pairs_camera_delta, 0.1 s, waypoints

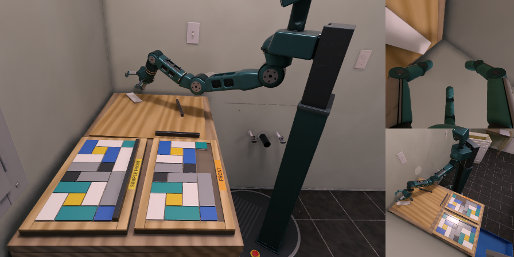R -340 -293 1373, -74 0 67, -24 -93 -26, 73, tips 0 -48 153, 38 22 153, -38 22 153. Base. Camera 565, 6 -87 -49

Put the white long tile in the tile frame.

position x=+3 y=+10 z=+0 rotation rx=+3.1 ry=-1.2 rz=-9.9 grip=-10 thumb thumb_x=+0 thumb_y=+2 thumb_z=+0 index index_x=-1 index_y=-1 index_z=+0 middle middle_x=+1 middle_y=-1 middle_z=+0 | base forward=+0 left=+0 turn_left=+0.0
